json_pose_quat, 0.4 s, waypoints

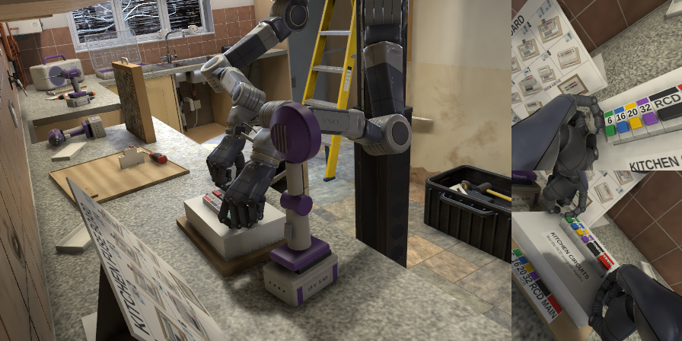R 501 125 971, 1 1 -100, 93 36 1, 0, tips 18 41 104, 19 53 104, 7 43 70, -10 41 62, -22 40 56. L 562 322 976, 0 0 -100, -96 -28 0, 0, tips 8 -41 105, 27 -56 107, 6 -44 74, -10 -42 66, -22 -40 59. Base. Camera 868 1016 1402, -41 -83 -37, -87 48 -10
{"right": {"position": [0.501, 0.125, 0.971], "rotation": [0.001, 0.564, 0.826, 0.005], "gripper": 0.000, "thumb": [0.018, 0.041, 0.104], "index": [0.019, 0.053, 0.104], "middle": [0.007, 0.043, 0.070], "ring": [-0.010, 0.041, 0.062], "little": [-0.022, 0.040, 0.056]}, "left": {"position": [0.562, 0.322, 0.976], "rotation": [0.002, 0.799, -0.601, -0.001], "gripper": 0.000, "thumb": [0.008, -0.041, 0.105], "index": [0.027, -0.056, 0.107], "middle": [0.006, -0.044, 0.074], "ring": [-0.010, -0.042, 0.066], "little": [-0.022, -0.040, 0.059]}, "base": [0.000, 0.000, 0.000]}

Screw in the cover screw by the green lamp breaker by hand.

{"right": {"position": [0.499, 0.123, 0.963], "rotation": [0.001, 0.567, 0.823, 0.001], "thumb": [0.018, 0.039, 0.106], "index": [0.019, 0.055, 0.107], "middle": [0.006, 0.044, 0.070], "ring": [-0.010, 0.041, 0.063], "little": [-0.021, 0.040, 0.056]}, "left": {"position": [0.562, 0.321, 0.976], "rotation": [-0.001, 0.797, -0.604, -0.001], "gripper": 0.004, "thumb": [0.020, -0.035, 0.105], "index": [0.018, -0.063, 0.108], "ring": [-0.010, -0.042, 0.065], "little": [-0.022, -0.039, 0.058]}, "base": [0.000, 0.000, 0.001]}
